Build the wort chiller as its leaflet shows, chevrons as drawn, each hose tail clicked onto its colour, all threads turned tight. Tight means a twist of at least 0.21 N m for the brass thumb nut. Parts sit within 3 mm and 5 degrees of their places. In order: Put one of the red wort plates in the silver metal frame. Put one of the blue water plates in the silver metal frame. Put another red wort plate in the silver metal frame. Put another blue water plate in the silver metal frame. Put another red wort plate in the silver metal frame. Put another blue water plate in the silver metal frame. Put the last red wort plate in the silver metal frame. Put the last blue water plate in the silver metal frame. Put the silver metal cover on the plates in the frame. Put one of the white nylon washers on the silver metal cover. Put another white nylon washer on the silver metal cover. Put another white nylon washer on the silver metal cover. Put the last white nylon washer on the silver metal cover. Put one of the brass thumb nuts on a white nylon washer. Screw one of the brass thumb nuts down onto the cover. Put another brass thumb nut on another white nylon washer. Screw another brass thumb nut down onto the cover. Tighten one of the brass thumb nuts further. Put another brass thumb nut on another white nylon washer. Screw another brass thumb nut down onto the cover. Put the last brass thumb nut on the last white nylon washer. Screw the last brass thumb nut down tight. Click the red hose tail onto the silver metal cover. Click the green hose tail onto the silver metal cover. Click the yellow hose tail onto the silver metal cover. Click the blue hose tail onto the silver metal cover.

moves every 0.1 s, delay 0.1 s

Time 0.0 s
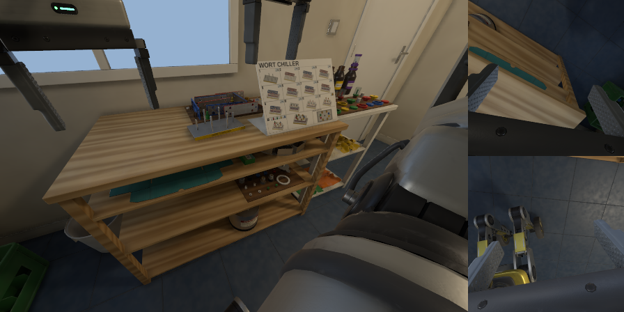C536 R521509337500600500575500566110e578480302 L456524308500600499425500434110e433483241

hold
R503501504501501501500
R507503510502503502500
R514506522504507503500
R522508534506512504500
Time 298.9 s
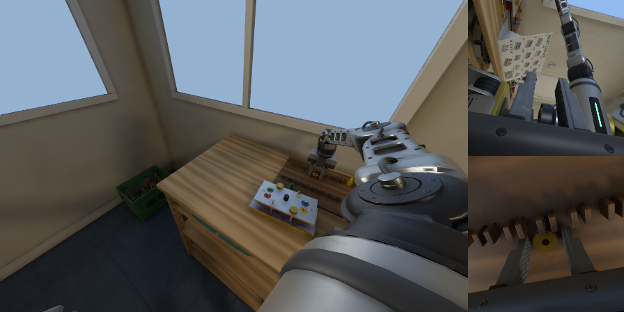C536 R601634390500600500582500443038e586548326 L441582263592500540501400500025e384528192

hold
R500500500500500500462
hold
hold
hold
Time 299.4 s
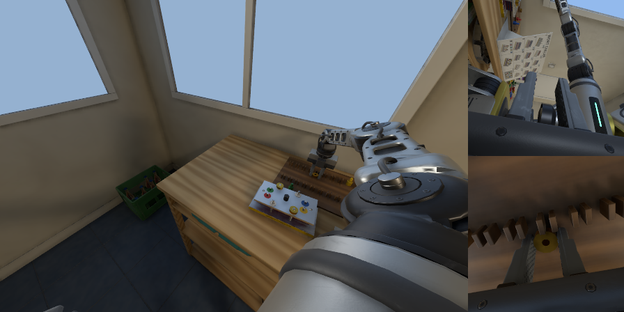C536 R601634390500600500582500443027e586548326 L441582263592500540501400500025e384528192

R500496500
R500490500
R499479498500499500500
R495467494500496500500
R487466486500490500500
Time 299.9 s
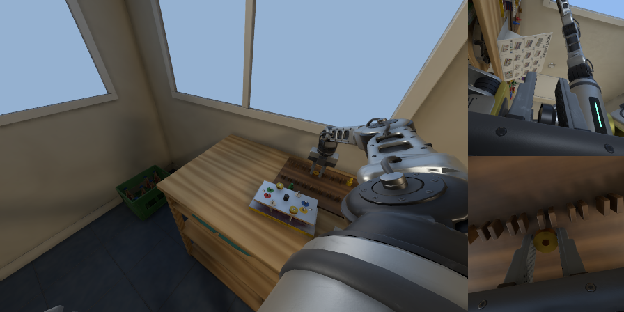C536 R601629389500600500583500444027e589544324 L441582263592500540501400500025e384528192

R476474475500481500500
R469483467499475500500
R467487463499474500500
R466488463499473500500
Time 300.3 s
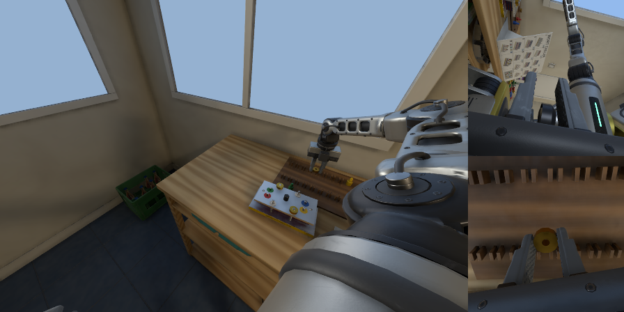C536 R592618380501600501594499466027e599532315 L441582263592500540501400500025e384528192

R465488463499473500500
R465488463499473501500e510488482
R465488463499473501500e509491483
R468489465499474500500
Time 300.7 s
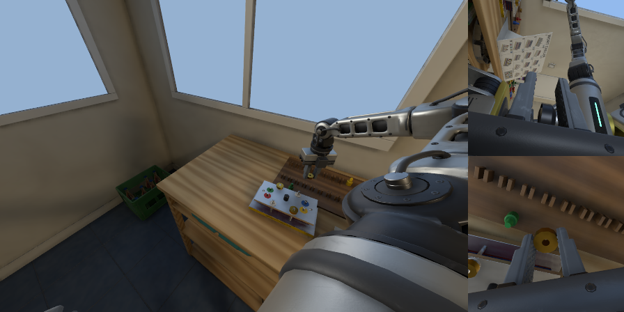C536 R577612364501600501600499505027e605524306 L441582263592500540501400500025e384528192

R471491469499477500500
R478493476499482500500
R485495484500488500500
R492497491500494501500
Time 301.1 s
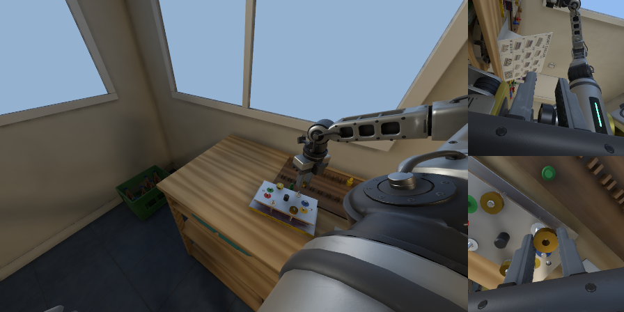C536 R565608351501600501593499538027e606521302 L441582263592500540501400500025e384528192

hold
hold
hold
hold
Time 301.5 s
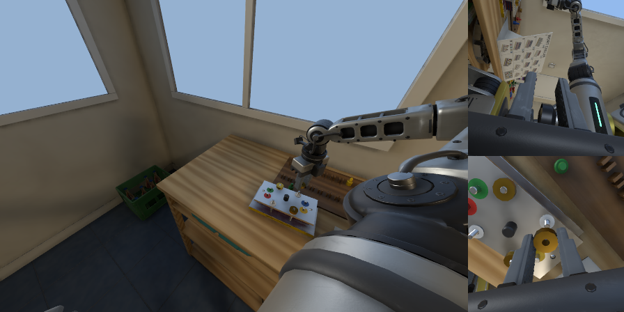C536 R563607349500600501591500542027e607521301 L441582263592500540501400500025e384528192

R500502500499499500500
R500505500
R501510500
R501513500
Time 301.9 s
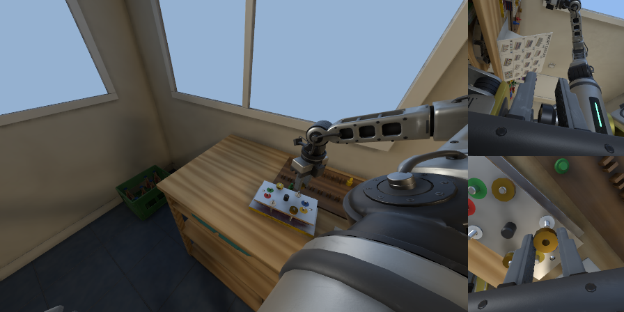C536 R563609349500600500590500543027e606521301 L441582263592500540501400500025e384528192

R501513500
R501511500
R500509499
R500507500
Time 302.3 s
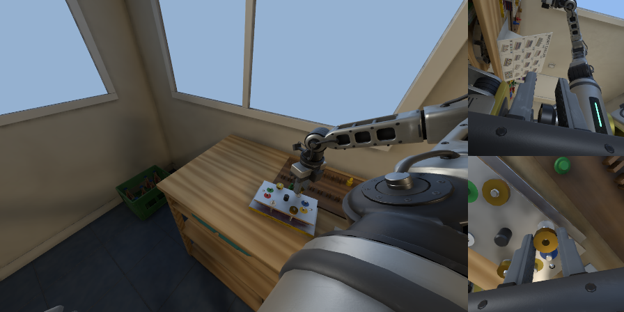C536 R564614349500600500590500543027e606522303 L441582263592500540501400500025e384528192

R500508500
R500508500
R500505500
R500503499
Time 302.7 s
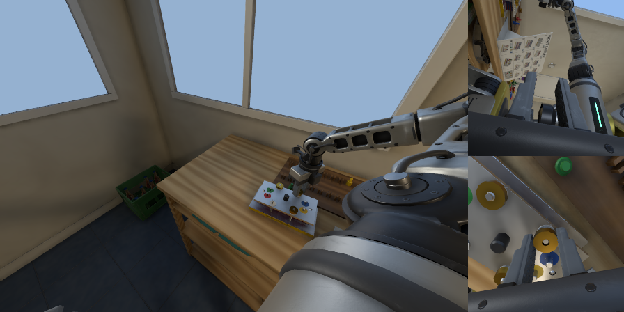C536 R564618349500600500590500543027e605523305 L441582263592500540501400500025e384528192

hold
hold
R500502499500523500500
R500502499500547500500
R500502499499557500500e501502499
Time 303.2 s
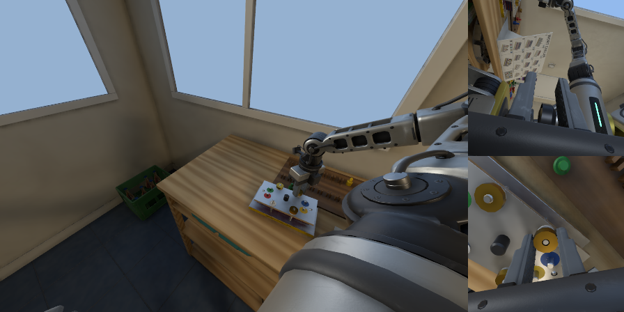C536 R564618349500600500595500532027e605523305 L441582263592500540501400500025e384528192

R500502499499558500500
R500502499500558499500
R501502499500558499500
R501501499500558500500e501501499
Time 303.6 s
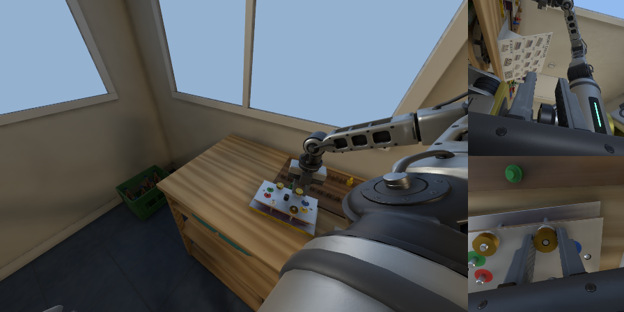C536 R563617349500600500587500451027e605523305 L441581263592500540501400500025e384528192

R501501499499558500500
R501501499500558500500
R501501499500558500500
R501501499500558500500
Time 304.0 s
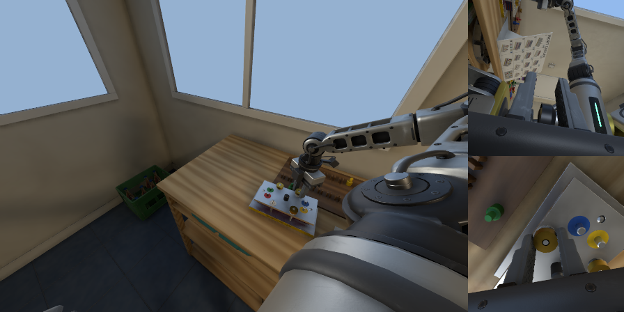C536 R563617349500600500521500402027e605523305 L441581263592500540501400500025e384528192

R501501498500558500500e501503499
R501501498500558500500
R501501498499558500500
R501501498499558500500
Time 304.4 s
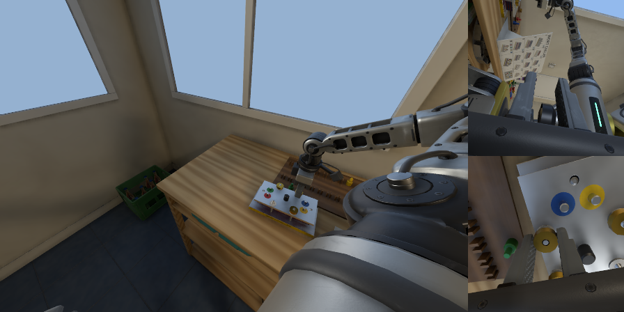C536 R563618349500600500441500419027e605524305 L441582263592500540501400500025e384528192

R501501498499558499500
R501501497499558499500
R501501497499558500500e500502500
R500501497500558500500
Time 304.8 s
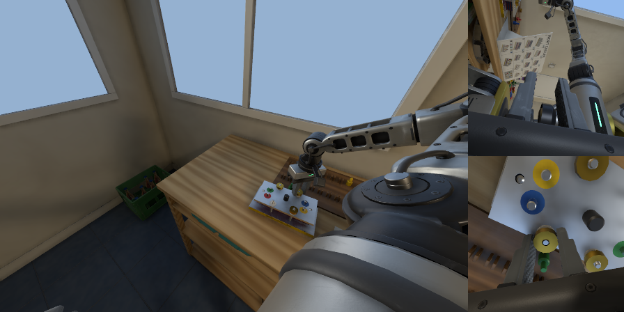C536 R563618350500600500400500491027e605524305 L441582263592500540501400500025e384528192

R500501497500558500500
R500501497499558500500
R500501497499558500500e501503499
R500501498499558500500
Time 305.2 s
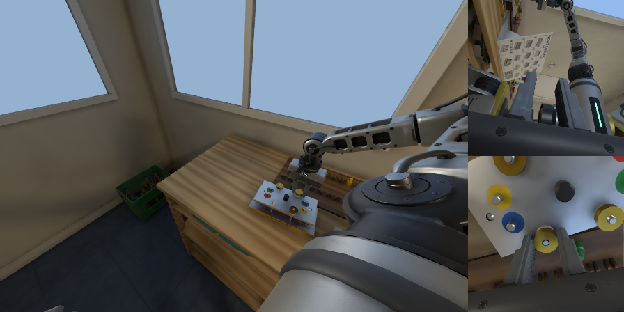C536 R564618350500600501427500569027e605524305 L441582263592500540501400500025e384528192

R500501498499558500500
R499501498499558500500
R499501498500554500500
R499501498500534500500
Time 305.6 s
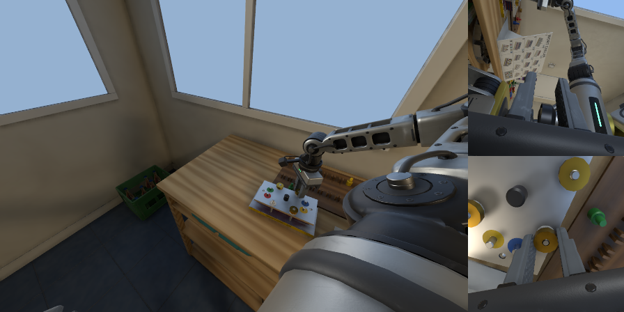C536 R564618349501600500503500600027e605524305 L441581263592500540501400500025e384528192

R499500498499513501500
hold
hold
R500501499500500500510
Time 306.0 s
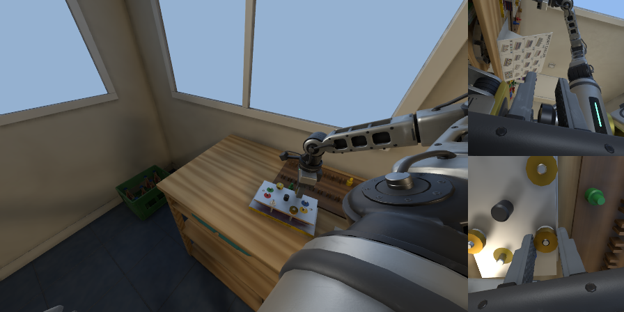C536 R564618349500600500533500594027e605524305 L441581263592500540501400500025e384528192

R499501499499500500508
R500500499
hold
R500500500500496500500
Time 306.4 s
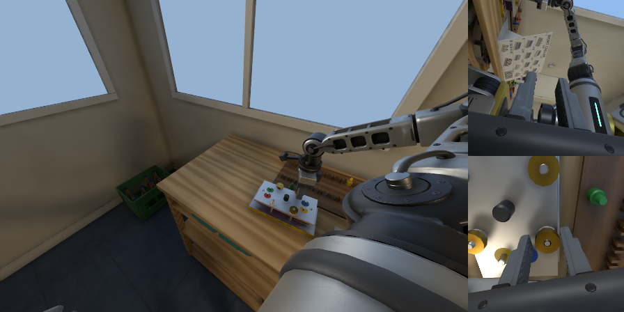C536 R564618349500600499533501594035e605524305 L441581263592500540501400500025e384528192

R500500500500475500500e501503499
R500500500500453500500
R500500500500442501500
R500500500500439501500
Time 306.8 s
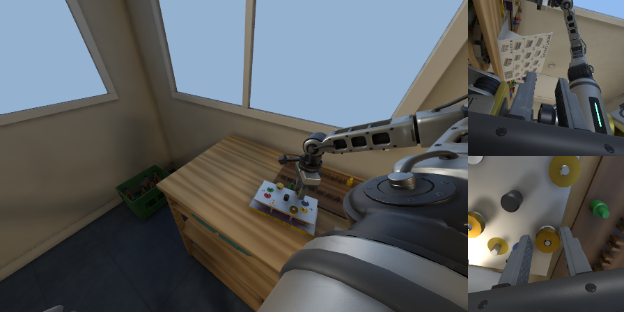C536 R564618349501600499498501600035e605524305 L441581263592500540501400500025e384528192

R500500500500439500500
R500500500500439500500e501501499
R499500500500439500500
R500500500500439500500
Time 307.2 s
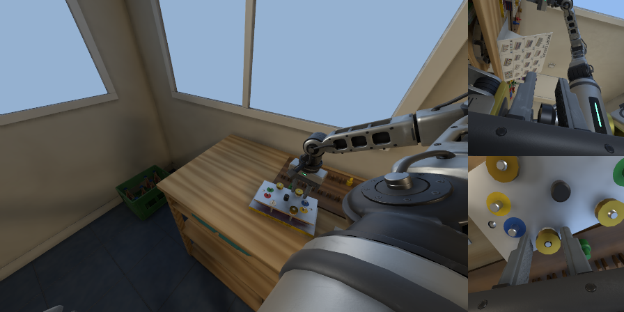C536 R564618349500600499421501561035e605524305 L441581263592500540501400500025e384528192

R500500500500439500500
R500500500500439500500
R500500500500439501500e501502499
R500500500499440500500
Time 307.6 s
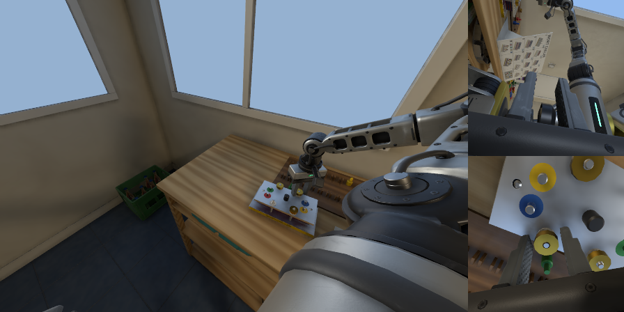C536 R564618349501600500403501475035e605523305 L441581263592500540501400500025e384528192

R500500501500440500500
R500500500500439500500
R500500500500439500500
R500500500499439500500e501501499
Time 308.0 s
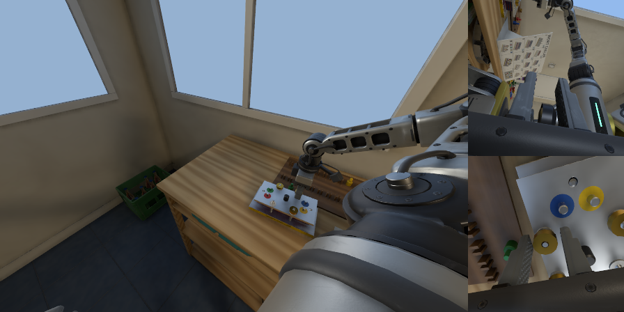C536 R564618349500600500459500409035e605524305 L441582263592500540501400500025e384528192

R500500500499439501500
R500500500500439501500
R501500500500439500500
R500500500500439500500
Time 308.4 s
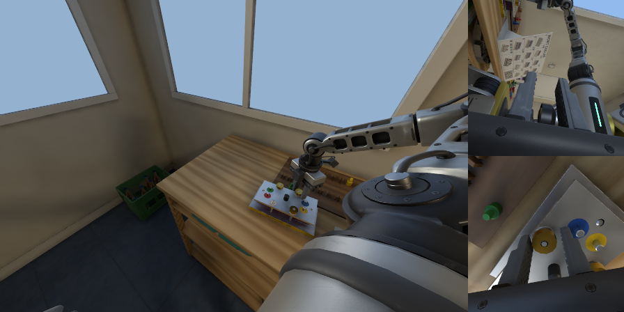C536 R564618349500600500546500411035e605523305 L441581263592500540501400500025e384528192

R500500500500439500500e501503499
R500500500500439500500
R500500500500439500500
R500500500499443500500
